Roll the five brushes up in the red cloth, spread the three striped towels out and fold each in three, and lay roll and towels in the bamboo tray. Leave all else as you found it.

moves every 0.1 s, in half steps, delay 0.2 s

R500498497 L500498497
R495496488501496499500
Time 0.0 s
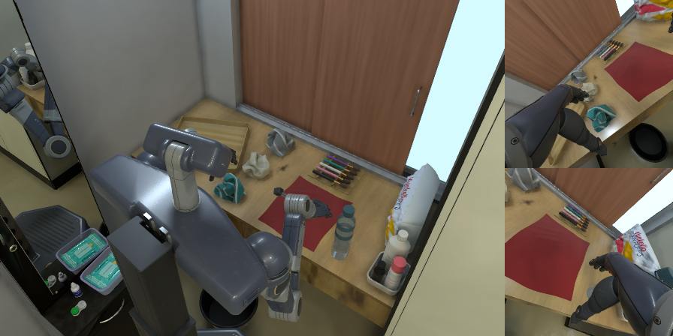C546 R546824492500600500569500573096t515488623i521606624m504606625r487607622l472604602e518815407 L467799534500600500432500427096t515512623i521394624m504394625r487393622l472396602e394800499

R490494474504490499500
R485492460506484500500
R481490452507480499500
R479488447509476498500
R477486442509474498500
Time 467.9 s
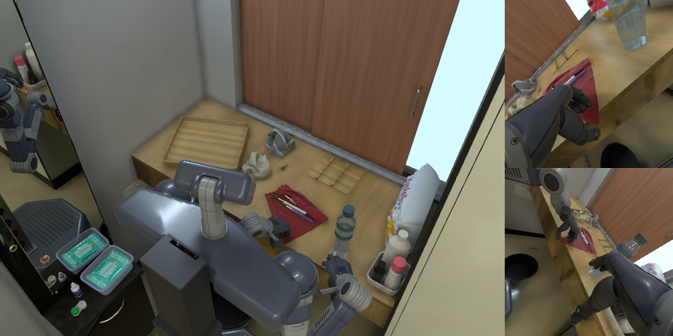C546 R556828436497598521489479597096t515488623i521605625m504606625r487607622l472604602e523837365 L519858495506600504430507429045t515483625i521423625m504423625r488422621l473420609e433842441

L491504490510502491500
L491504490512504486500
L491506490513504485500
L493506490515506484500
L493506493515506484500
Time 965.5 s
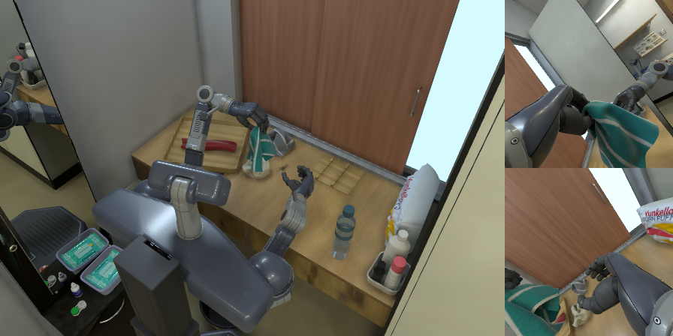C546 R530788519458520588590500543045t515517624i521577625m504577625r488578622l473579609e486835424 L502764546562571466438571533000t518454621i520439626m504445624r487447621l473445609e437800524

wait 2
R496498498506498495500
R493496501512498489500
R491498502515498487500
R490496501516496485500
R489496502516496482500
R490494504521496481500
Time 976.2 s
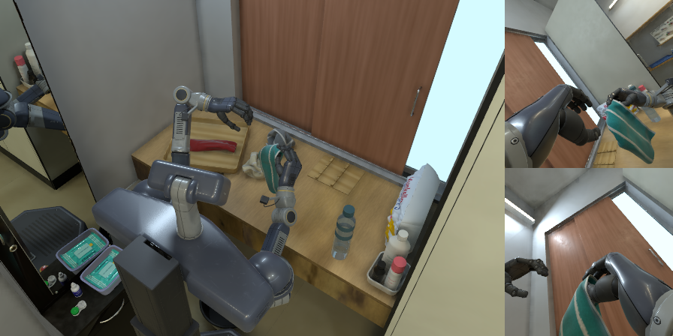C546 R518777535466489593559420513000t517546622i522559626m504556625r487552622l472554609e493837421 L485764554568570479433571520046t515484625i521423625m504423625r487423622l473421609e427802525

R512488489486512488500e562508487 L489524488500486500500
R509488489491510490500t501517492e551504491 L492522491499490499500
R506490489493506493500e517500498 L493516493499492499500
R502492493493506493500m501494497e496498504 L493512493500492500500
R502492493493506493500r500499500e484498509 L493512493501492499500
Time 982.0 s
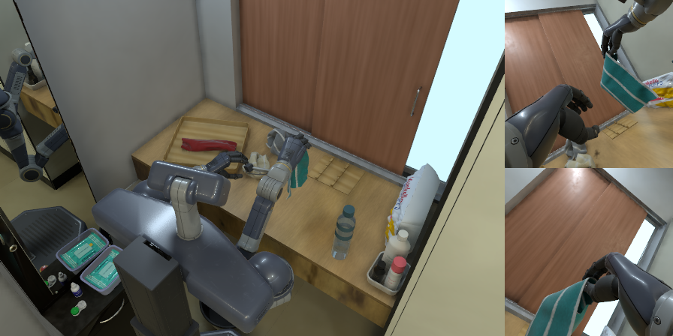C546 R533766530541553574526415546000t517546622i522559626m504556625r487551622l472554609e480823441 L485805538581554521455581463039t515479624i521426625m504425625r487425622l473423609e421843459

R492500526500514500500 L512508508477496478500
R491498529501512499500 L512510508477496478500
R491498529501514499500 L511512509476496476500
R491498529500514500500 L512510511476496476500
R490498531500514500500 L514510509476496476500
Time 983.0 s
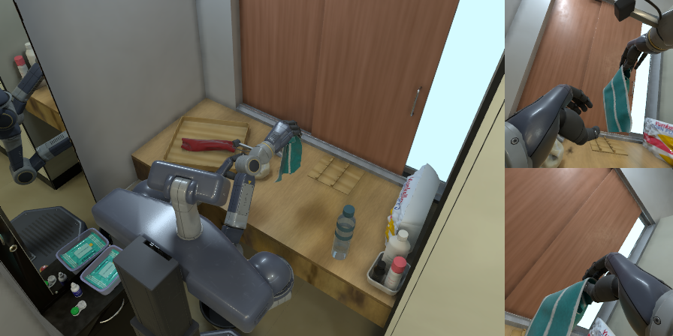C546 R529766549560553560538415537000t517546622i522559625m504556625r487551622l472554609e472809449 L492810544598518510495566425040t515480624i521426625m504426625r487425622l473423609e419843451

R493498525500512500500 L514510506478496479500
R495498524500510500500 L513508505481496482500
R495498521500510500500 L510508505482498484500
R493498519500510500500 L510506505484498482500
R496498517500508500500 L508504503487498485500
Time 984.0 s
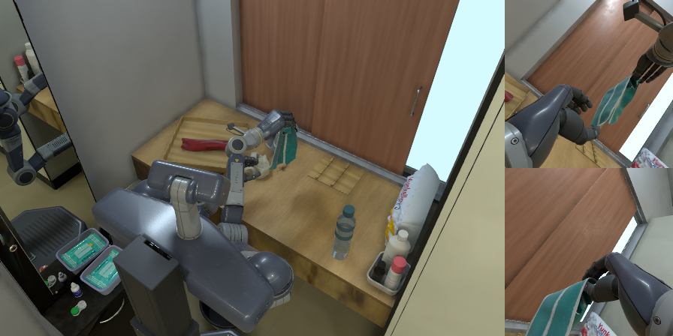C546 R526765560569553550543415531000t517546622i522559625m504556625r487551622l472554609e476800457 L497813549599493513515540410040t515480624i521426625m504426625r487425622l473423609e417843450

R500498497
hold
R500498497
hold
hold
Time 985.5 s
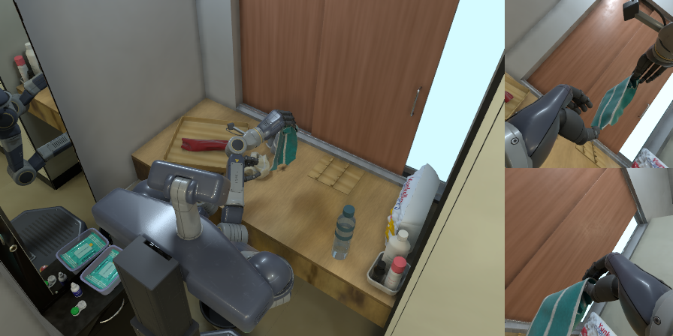C546 R526765560568553550543415531000t517546622i522559625m504556625r487551622l472554609e476800457 L497813548599493513515540410040t515480624i521426625m504426625r487425622l473423609e417843450

hold
hold
hold
hold
hold
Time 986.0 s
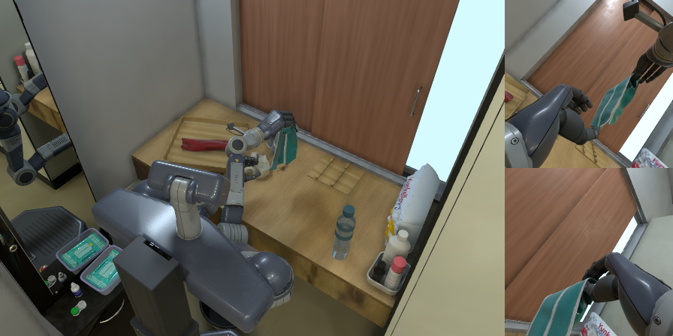C546 R526765560568553550543415531000t517546622i522559625m504556625r487551622l472554609e476800457 L497813548599493513515540410040t515480624i521426625m504426625r487425622l473423609e417843450

hold
hold
hold
hold
hold
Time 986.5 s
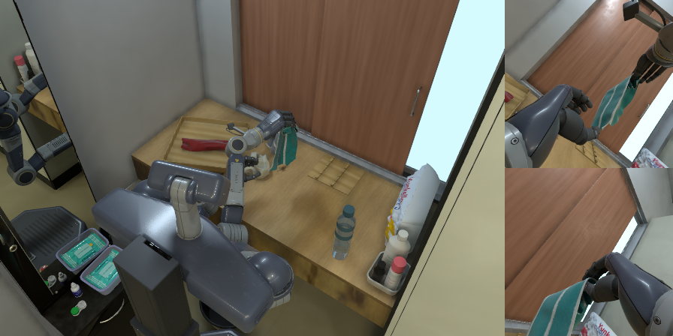C546 R526765560569553550543415531000t517546622i522559625m504556625r487551622l472554609e476800457 L497813548599493513515540410040t515480624i521426625m504426625r487425622l473423609e417843450

hold
hold
hold
hold
hold
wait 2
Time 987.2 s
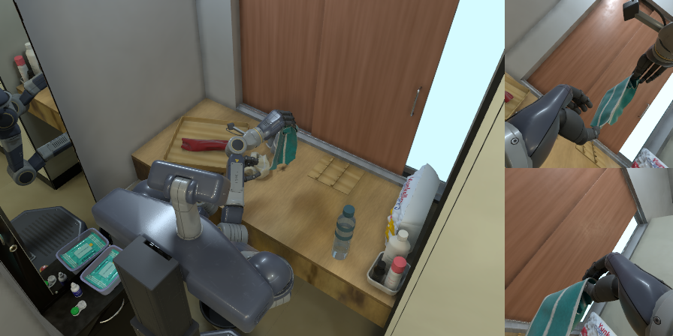C546 R526765560569553550543415531000t517546622i522559625m504556625r487551622l472554609e476800457 L497813548599493513515540410040t515480624i521426625m504426625r487425622l473423609e417843450

hold
hold
L510498496t500498500i500502500m500502500r500502500l500502500
L521498497t500494499m500501500
L529498496t500499500m500502500l500502500
L531498496t500492499i500504500m500502500
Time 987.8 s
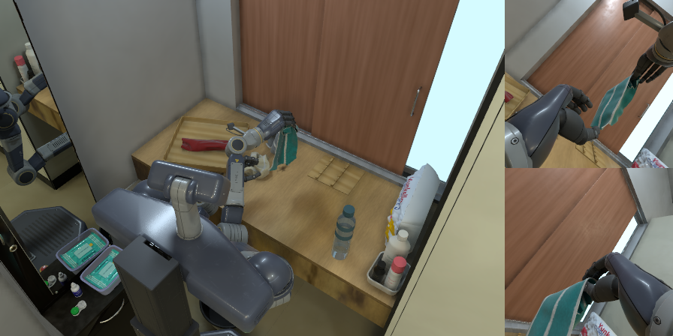C546 R526765560569553550543415531000t517546622i522559625m504556625r487551622l472554609e476800457 L498813548599493513515540410038t515480624i521427625m504427625r487426622l473424609e418843451

L536498498t500502500i500501500m500501500
L537498499i500499500
L536498498t500504501i500498500
L533498497
L529498496
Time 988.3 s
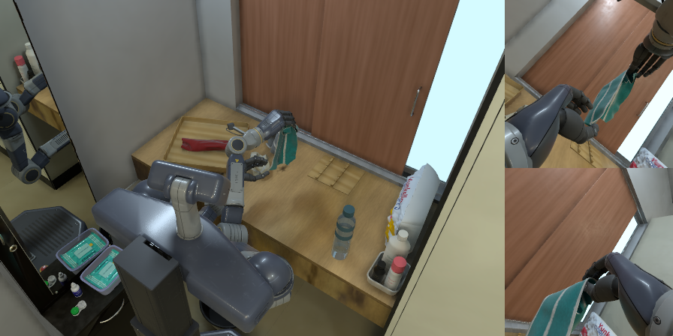C546 R526765560568553550543415531000t517546622i522559625m504556625r487551622l472554609e476800457 L507812549599493513515540410034t515478624i521428625m504428625r487427622l473425609e419843457

L521498497
L513498496
hold
hold
Lt500498500i500503500m500502500r500502500l500503500
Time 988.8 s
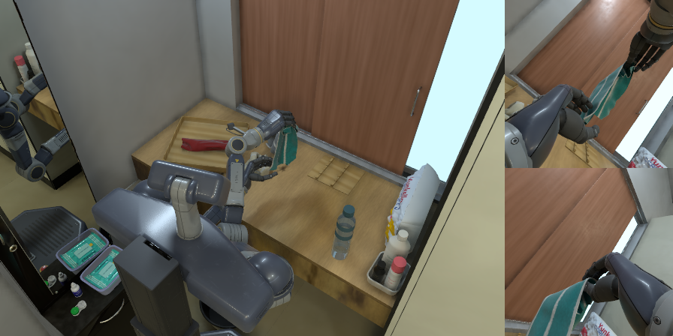C546 R526765560568553550543415531000t517546622i522559625m504556625r487551622l472554609e476800457 L513812548599493513515540410036t515479625i521428625m504428625r487427622l473425609e420843459

Lt500493499m500501500
Lt500496500m500503500r500503500
Lt500495499m500501500r500506500l500505500
Lt501489497i500506499m500504499l500506500
Lt500497500i500501500m500501500r500501500l500502500
Lt501492498i500505499m500502499r500501500l500502500
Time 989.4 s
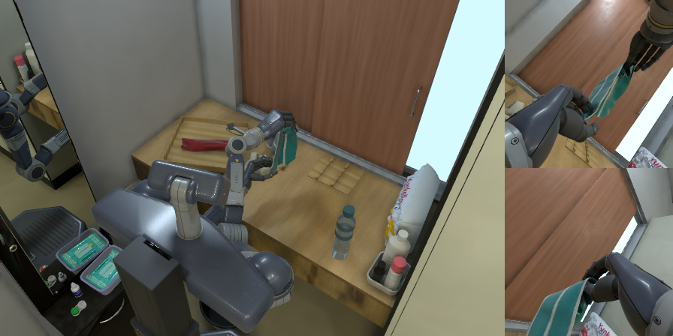C546 R526765560569553550543415531000t517546622i522559625m504556625r487551622l472554609e476800457 L513812548599493513515540410025t515471624i521432625m504431625r487433622l473431609e420843459

Lt499505502i500499501m500499501
Lt500495499i500504500m500502500
Lt499505502i500501501m500502501
Lt500498500i500502500m500501500r500503500l500502500
Lt501491497i500505498m500503499
Lt500499500i500501500m500501500
Lt501493498i500505499m500503499
Lt501488496i500508498m500504499r500503500l500504500
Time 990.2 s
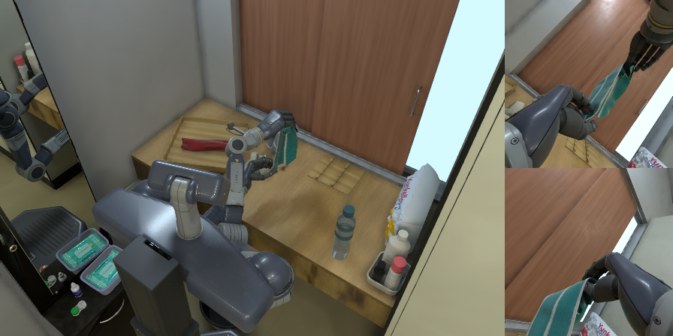C546 R526765560568553550543415531000t517546622i522559625m504556625r487551622l472554609e476800457 L513812548599493513515540410012t516463623i521438624m504435625r487437622l473434609e420843459

Lt502481492i500511496m500506498r500504500
Lt501485494r500504500l500504500
Lt501488495i499508497m500504499r500503500l500503500
hold
Lt502489495i499510497r500502500
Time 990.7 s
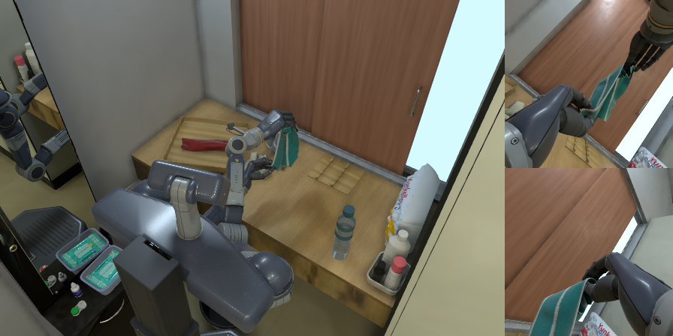C546 R526765560568553550543415531000t517546622i522559625m504556625r487551622l472554609e476800457 L513812548599493513515540410000t516455620i521443623m504440623r487441622l473438609e420843459

Lt502488495m500502500l500502500
Li500511497r500502500
Lt502487495m500502500
Lt502487494i499512496m500503499r500502500l500502500
Lr500502500
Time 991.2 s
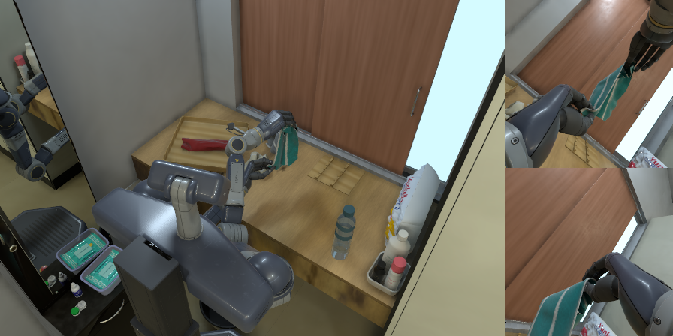C546 R526765560569553550543415531000t517546622i522559625m504556625r487551622l472554609e476800457 L513812548599493513515540410000t515454620i521443624m504443623r487444622l473442609e420843459

Lt502486494i499513496m500504499l500502500
Li499513495
Lr500501500
Lt503485493i499514495m501504499r500502500l500501500
hold
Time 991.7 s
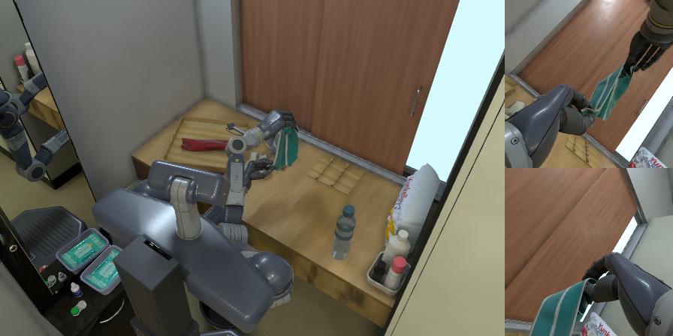C546 R526765560569553550543415531000t517546622i522559625m504556625r487551622l472554609e476800457 L513812548599493513515540410000t515454621i522443625m504443624r487446622l473444609e420843459

hold
Lt502484492m500505498l499501500
hold
R503498492 L499496496503500506500l500501500
R508500485500498500500 L496494496505500509500
R508502479500494503500 L493492495508500512500
R511502476498492504500 L495490494509500513500
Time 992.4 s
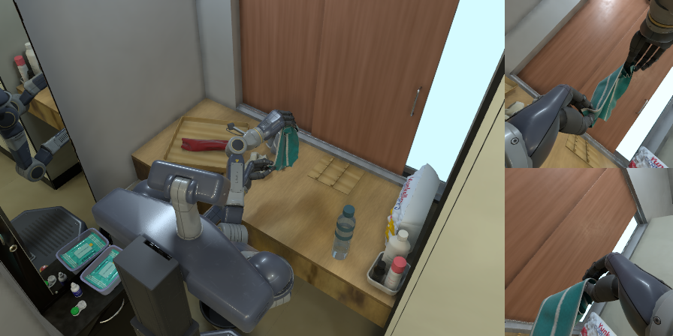C546 R527765559568553550543415531000t517546622i522559625m504556625r487551622l472554609e476801456 L513812548599496513514542410000t516454621i522444625m504444624r487448622l472446609e420843459

R514500474497494503500 L492490494511500515500
R514502471499494501500 L492490494510500518500
R516504470500492503500 L490488495510500518500
R517504468498492504500e484512482 L489486497512500519500
R519506467498490504500 L489484497513500520500
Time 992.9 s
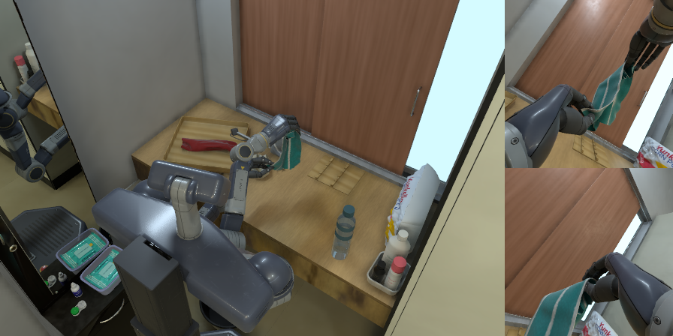C546 R530767553564556553543417535000t517546622i522559625m504556625r487551622l472554609e474806452 L511810548599508513507551414000t516454621i522444626m504444624r487448622l473446609e419843459

R519508464498490504500 L489484497513500520500
R519510461496490504500 L487482498513500520500
R520510460496490504500 L487480498514500522500
R520512460498490504500 L489478499516500523500
R520516460498490504500 L490476498514500522500
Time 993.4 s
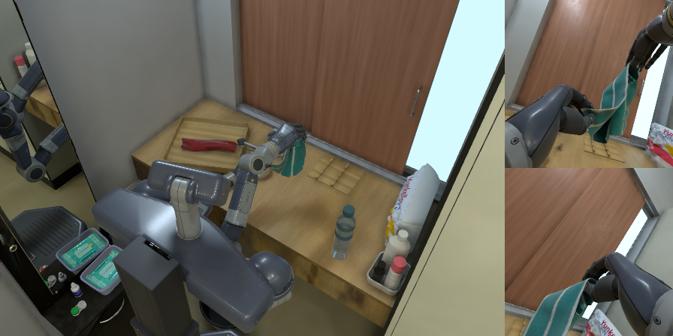C546 R534769544556560558543420542000t517546622i522559625m504556625r487551622l472554609e470809447 L507807547596525515496561421000t516454621i523444626m504444624r487448622l473446609e420843461

R519516458497490506500 L490474498514500522500
R519518458497490506500e504518486 L490472498516500523500
R516520458498490504500e506520486 L493472498516500523500
R515520460497490506500 L494470497514500522500
R512520462496490504500 L497470494514500522500
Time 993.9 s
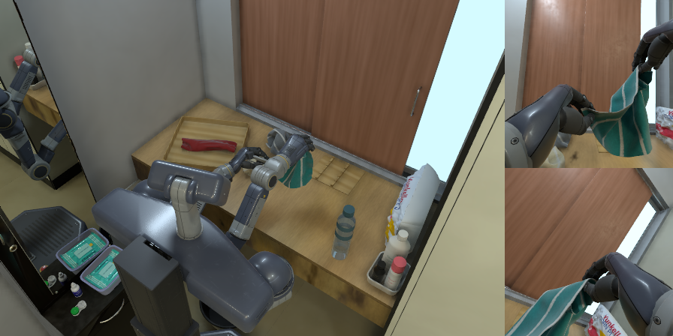C546 R539774535548563561542422547000t517546622i522559625m504556625r487551622l472554609e471814443 L505802548589541519483569430000t516453621i523443626m504444624r487448622l473446609e421843465

R513520464497490503500 L499472493514500522500e501490540
R510520467498490504500 L500474492514500522500t502484493
R507518466498490504500 L499474493513500520500
R507518469497490506500 L502474490513500520500
R507516472497490506500 L505476490513500520500i497515494r500501500l500501500
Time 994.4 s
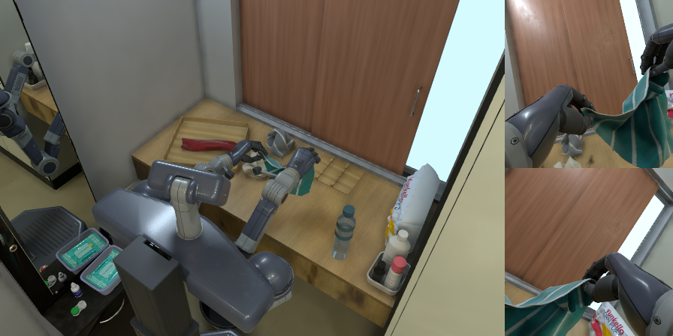C546 R542780525539566564540425553000t517546622i522559625m504556625r487551622l472554609e476822438 L503794548577557527467573440000t516453621i523443626m504444624r487448622l473446609e422840477

R506514473498492504500 L505478490512500519500t502484492m500505498
R504512475497492503500 L502480490510500518500
R504512478497492503500 L502484490511500515500
R504510480498494504500 L505484490509500513500
R504508480500494503500 L505486490509500513500
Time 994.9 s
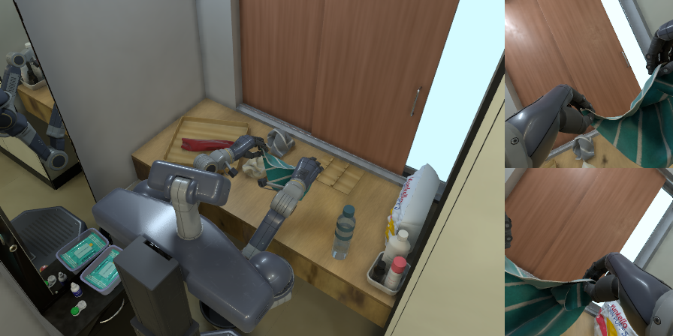C546 R543785518531569566537428558000t517546622i522559625m504556625r487551622l472554609e480826435 L503789546566567534454572448000t515453621i520443626m503444624r487449622l473447609e424837487

R502506485499494501500 L502488493508500512500
R501504489 L500492494504500507500
hold
hold
hold
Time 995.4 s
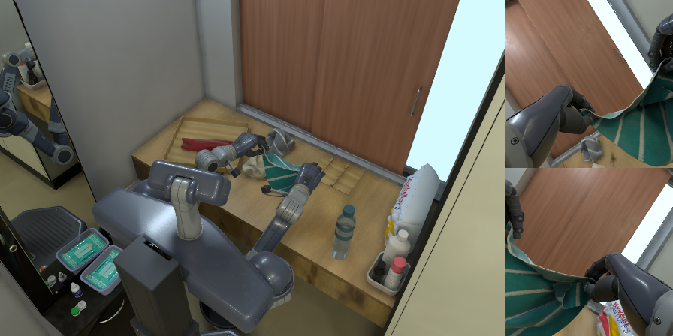C546 R543787515527570566536429561000t517546622i522559625m504556625r487551622l472554609e482828434 L504787545559571538447570453000t515453621i520443626m503444624r487449622l473447609e426835491

hold
hold
hold
hold
R500498497
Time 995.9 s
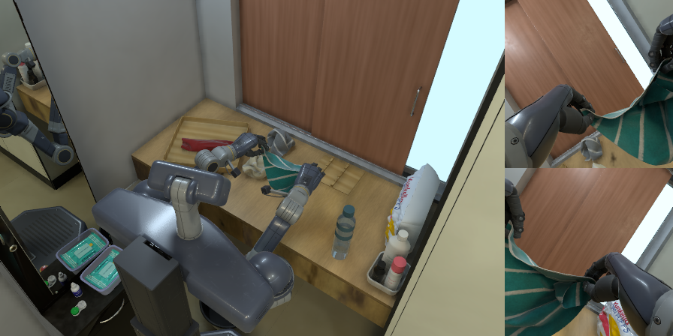C546 R543787515527570566536429561000t517546622i522559625m504556625r487551622l472554609e482828434 L504787545559571538447570453000t515453621i520443626m503444624r487449622l473447609e426835491

hold
hold
hold
hold
hold
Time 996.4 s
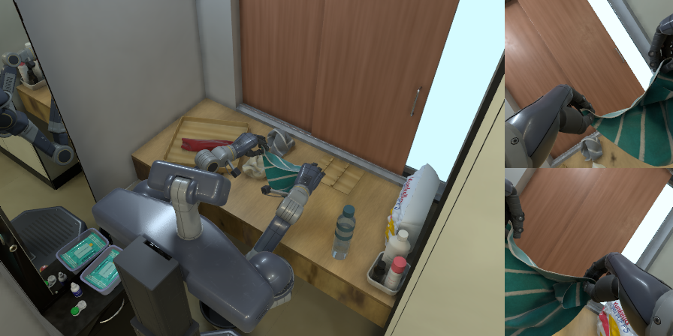C546 R543787515527570566536429561000t517546622i522559625m504556625r487551622l472554609e482828434 L504787545559571538447570452000t515453621i520442626m503444624r487449622l473447609e426835491

Rt501514493i498488495m500496498r500502500l500501500
Rt500499499i499498498m500504500r500509501l499509501
Rt499481503i499510500m500513501r500517501l499514501
Rt499473503i500515500m500516501r500520500l500516500
Rt499475503i500516501m500514501r500513499
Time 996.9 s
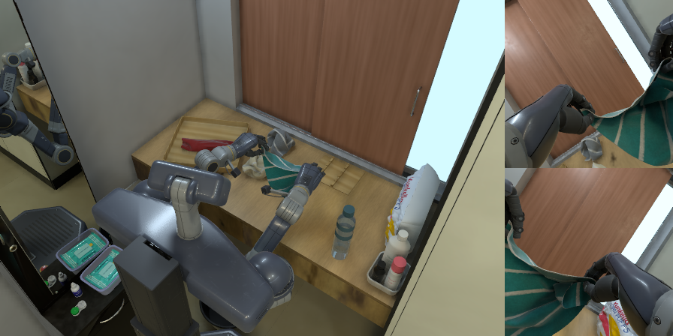C546 R543787515527570566536429561000t516545621i521559625m504558625r487557622l472559610e482828434 L504787545559571538447570452000t515453621i520442626m503444624r487449622l473447609e426835491

Rt499487500i500508500m500508500r500508499l501509499
Rt500496500l501506500
hold
Rl500502500
hold
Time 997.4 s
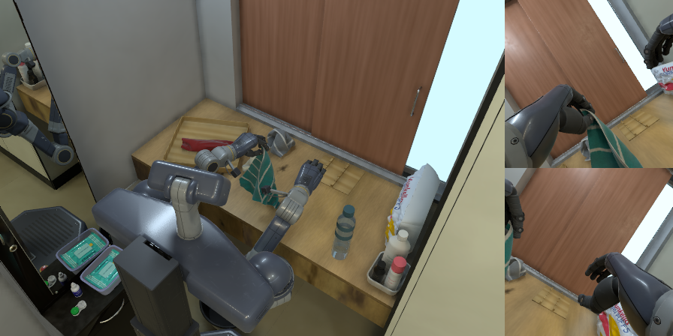C546 R543787515527570566536429561040t515519624i521574625m504574625r487574622l473576609e482828434 L504787545559571538447570453000t515453621i520442626m503444624r487449622l473447609e426835491

R499498496
R499494493
R498492491
R496490490
R496490490 L503496497
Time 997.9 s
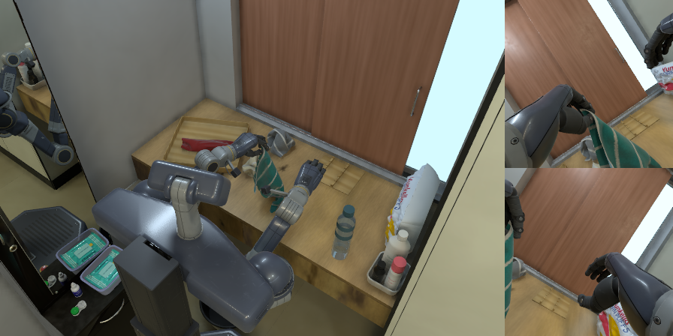C546 R543786514527570566536429561040t515519624i521574625m504574625r487575622l472577609e482828434 L504787545559571538447570452000t515453621i520443626m503444624r487449622l473447609e426835491

R498490489 L509492498503496500500
R499496484503498503500 L514488498503494500500
R501506477508496509500 L517484495504492499500
R503514470511494515500 L519480497504492499500
R503514468511494515500 L521478497504492499500
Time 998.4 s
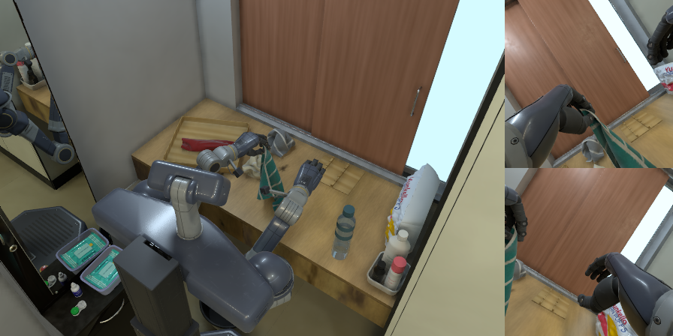C546 R542785511525570567537429560040t515519624i521574625m504574625r487575622l472577609e483829433 L506785545558570541449571452000t515453621i520442626m503444624r487449622l473447609e428834493

R503514468511494515500 L521478497504490499500
R502514469512494516500 L523476498506488497500
R500514470512494516500e509520462 L523476498506488497500
R501514475511494515500 L526476498506488497500
R501514480511494515500 L526476498506486497500
